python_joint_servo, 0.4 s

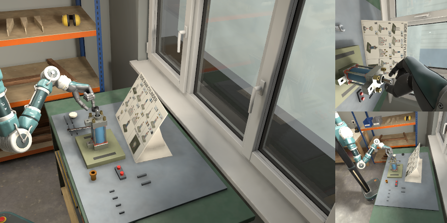R joints -8 18 5 130 -28 -92 -4, 384 -385 1043, -19 -65 -73, 96 -30 1, 11, tips 15 29 124, 15 65 126, 6 43 74, -10 40 66, -21 39 60. Torso joints 868. Base. Camera -697 -1204 1920, 77 31 -56, 40 -91 6
arm.servo_j([-0.136, 0.316, 0.084, 2.261, -0.485, -1.607, -0.068])
arm.gripper.move(0.011)
arm.move_thumb(0.015, 0.029, 0.124)
arm.move_index(0.015, 0.065, 0.126)
arm.move_middle(0.006, 0.043, 0.074)
arm.move_ring(-0.010, 0.040, 0.066)
arm.move_little(-0.021, 0.039, 0.060)
torso.move(0.868)
base.move(0.000, 0.000, 0.000)

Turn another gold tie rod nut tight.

arm.servo_j([-0.139, 0.515, -0.026, 2.259, -0.385, -1.697, 0.125])
arm.move_middle(0.006, 0.044, 0.074)
